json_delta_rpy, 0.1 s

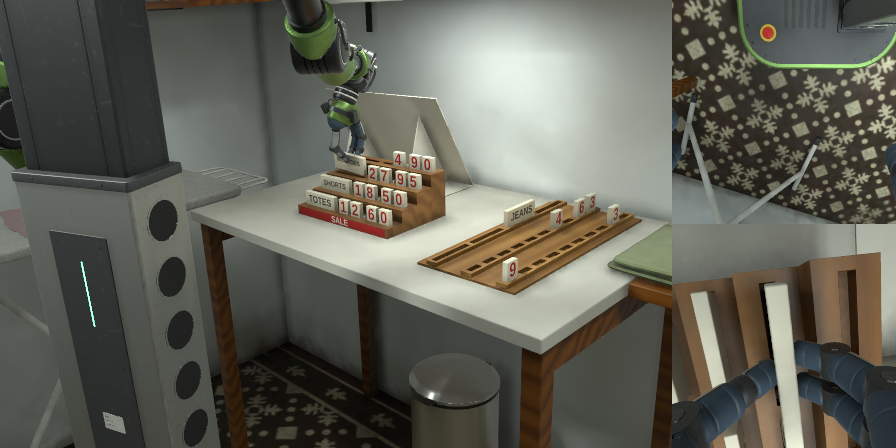R 658 -42 995, 23 4 -97, 91 -36 20, 5, tips 0 -11 144, 12 12 146, -12 12 146. L 92 221 773, 2 -1 -100, -100 9 -2, 126, tips 0 75 145, 12 -74 147, -12 -74 147. Base. Camera -845 -823 1398, 83 46 -33, 46 -88 -7

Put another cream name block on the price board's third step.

{"right": {"position": {"x": -0.6, "y": 0.6, "z": -2.1}, "grip": 0.00}}
